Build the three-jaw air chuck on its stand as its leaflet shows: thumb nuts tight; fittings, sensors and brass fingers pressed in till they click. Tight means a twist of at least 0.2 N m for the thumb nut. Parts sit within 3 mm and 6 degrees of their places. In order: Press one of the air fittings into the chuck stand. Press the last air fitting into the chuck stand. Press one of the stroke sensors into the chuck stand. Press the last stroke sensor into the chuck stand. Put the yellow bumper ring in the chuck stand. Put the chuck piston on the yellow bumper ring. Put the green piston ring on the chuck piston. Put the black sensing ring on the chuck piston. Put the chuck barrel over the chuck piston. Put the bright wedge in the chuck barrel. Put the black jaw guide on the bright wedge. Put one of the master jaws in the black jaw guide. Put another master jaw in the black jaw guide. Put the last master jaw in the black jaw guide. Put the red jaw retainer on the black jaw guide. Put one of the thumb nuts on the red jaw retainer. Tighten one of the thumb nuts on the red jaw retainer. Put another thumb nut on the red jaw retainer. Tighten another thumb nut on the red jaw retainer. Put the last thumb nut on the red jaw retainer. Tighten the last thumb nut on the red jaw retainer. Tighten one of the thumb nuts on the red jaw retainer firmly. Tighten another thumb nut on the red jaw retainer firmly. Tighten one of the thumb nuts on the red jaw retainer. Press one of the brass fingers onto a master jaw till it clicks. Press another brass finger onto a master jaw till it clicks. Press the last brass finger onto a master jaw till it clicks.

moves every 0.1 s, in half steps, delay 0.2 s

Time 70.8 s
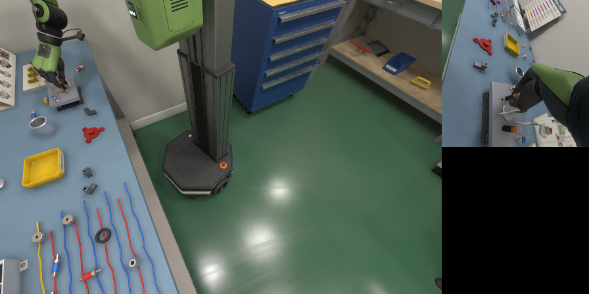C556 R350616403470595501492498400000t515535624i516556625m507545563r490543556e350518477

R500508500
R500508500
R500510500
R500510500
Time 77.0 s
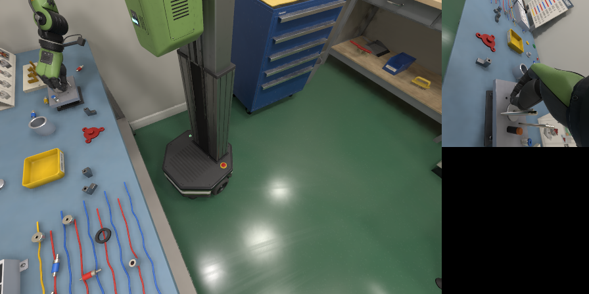C556 R349621403471596504492502400000t516541622i520550624m506544565r490542558e349518472

Rm500501500r500499500
Rm500500502r500499502
Rt501504499i501496499m500499504r500499503
Rt502511496i502489495m500499502r500500501
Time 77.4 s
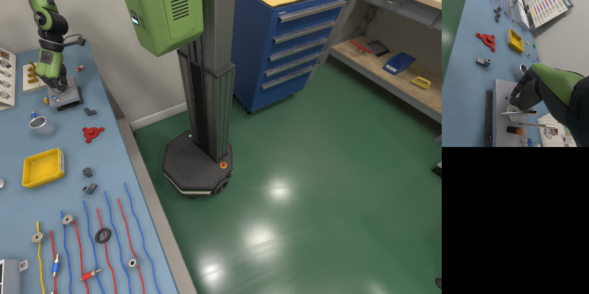C556 R349621403471596504492502400000t515538623i517554625m506545564r490542557e349518472

Rt502512496i502488495m500500499r500501499
Rt501506498i501494498m500500497r500501497
Rt500497501i499504502
Ri499504501m500500499r500500499
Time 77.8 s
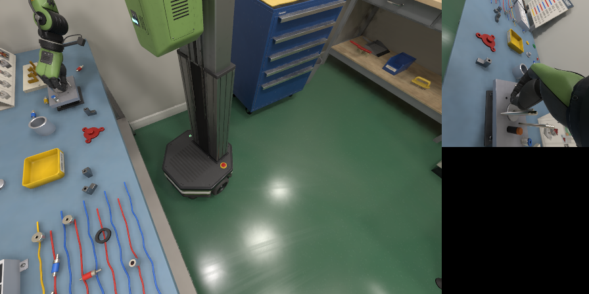C556 R349621403471596504492502400000t515541622i518551624m506544565r490543557e349518472

Rm500500502r500499502
R500496500t501501499i500499499m500500503r500499503
R500484500t501508497i501492497e500484500
R500468500t502513496i502488495m500501500r500501500e500468500
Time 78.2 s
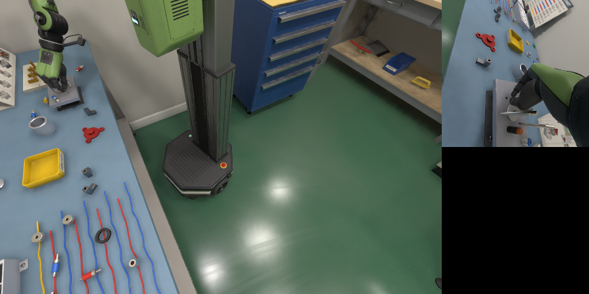C556 R349621403471596504492502400000t515538623i517554625m506544565r490542557e349518472

R502454500t501511496m500501498r500501498e500458500
R502444500t500502499i500498499m500500497e500450500
R500444500t499496501i498503501m500500497r500501498e500450500
R500446502i498503501m500499500r500499500e500452500
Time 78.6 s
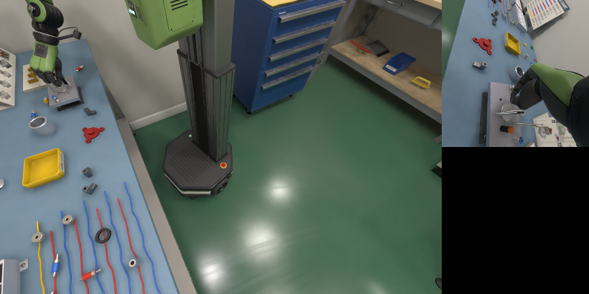C556 R349612403470595504492502400000t516542622i519552624m506545564r490543557e349510471

R499450504t499496502i498505502m500499511r500497509e500454500
R499450504t500499502i500503502e500456500
R499452504e500456500
R499460504t500503500i500497500e500460502
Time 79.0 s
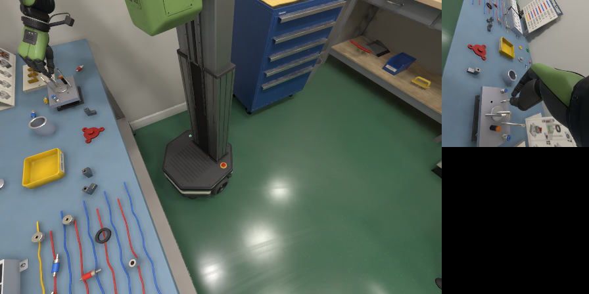C556 R349602402470595504492501400000t515537623i516556626m507543569r490540561e349502471

R499476504t500505500i500496500e500472502
Ri500496499
Rt501505498i501493497m500500499
Rt501512496i502486495m500500497r500500497
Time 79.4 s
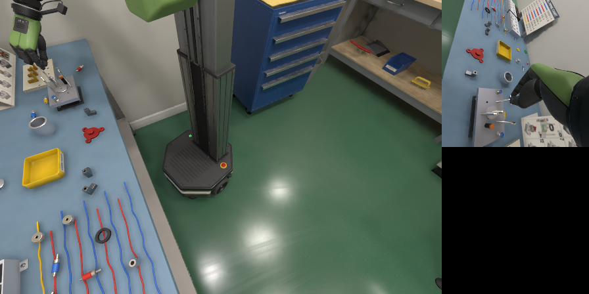C556 R349596403471596504492502400000t515541624i516554626m506544574r490540566e349493472

Rt502513495i503485495
Rt501504499i501495499m500500497
R498500498498500498500t500502499i500497499m500500497r500500497
R495504495500502490500t500502499m500500497
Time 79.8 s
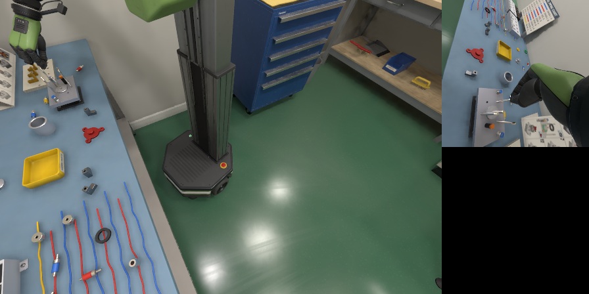C556 R349596403471596504492502400000t515542624i518552626m506544572r490540563e349493472

R491510495499506482500i500497499m500500497r500501498
R489512492498508475500
R487512494498510471500
R486510496499510469500
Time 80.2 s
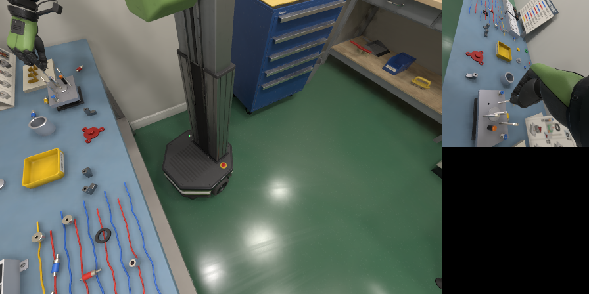C556 R348597402480598504490502401000t515541624i517552626m506544568r490541561e348492470

R486506496501510468500
R484502498503510468500
R484498498503512468500
R486494500505512468500
